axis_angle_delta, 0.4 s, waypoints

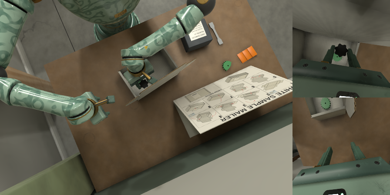R 470 -261 181, -1 18 -98, 100 7 0, 59. L 460 -65 108, 34 2 -94, 6 -100 1, 40. Base. Camera 593 -135 1051, -8 5 -100, 50 87 1

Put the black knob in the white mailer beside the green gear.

right position: 0.0 0.0 0.0
left position: -0.2 0.2 -7.7; rotation: 0.66 0.75 -0.04 0.1; gripper: 2.9
